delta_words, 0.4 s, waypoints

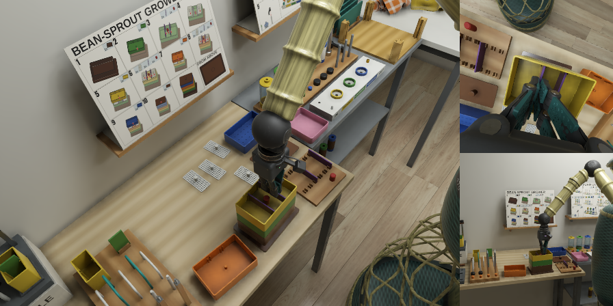R 44 814 542, 0 100 0, -65 0 -76, 3. Base. Camera 1767, -6 77 63, 100 8 0

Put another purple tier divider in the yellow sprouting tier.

R down 7 tipaway 0 open 15 B500500500
